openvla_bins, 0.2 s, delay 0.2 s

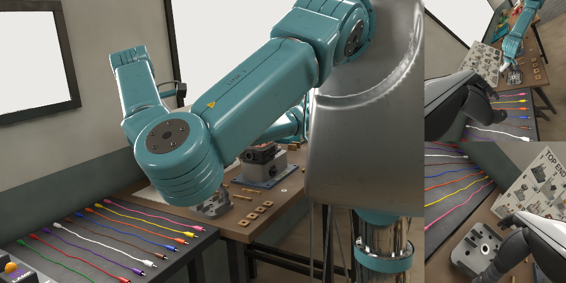R -7 170 1120, 10 96 27, -73 -11 67, 96, tips 15 -20 119, 21 114 119, 4 114 121. L -104 22 816, 10 96 26, -5 27 -96, 15, tips 15 -26 124, 16 -67 126, 7 -43 74. Base. Camera 498, -10 -96 -26

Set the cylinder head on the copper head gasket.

128 128 128 128 128 128 255 128 128 128 128 128 128 128 128 128 128 128 128 128 128 128 39 128 128 128 128 128 128 128 128 128 128 128 128
